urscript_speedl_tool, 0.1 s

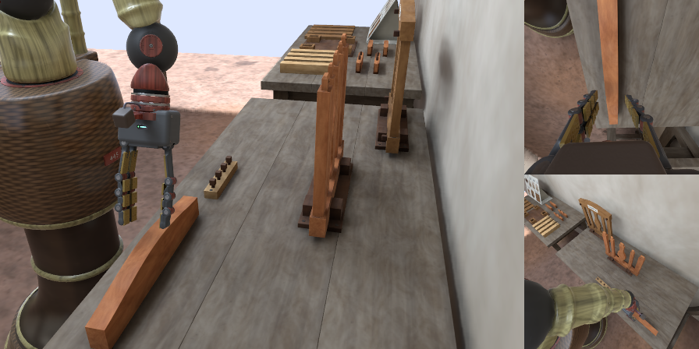R -207 433 671, -9 94 -33, 97 1 -24, 56. Base. Camera 553, -1 47 88, 100 2 0

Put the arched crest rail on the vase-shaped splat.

speedl(in_tool([0.025, 0.002, 0.053, 0.00, -0.04, 0.00]), a=5)
rq_move(147)
set_base([0.000, 0.000, 0.00])
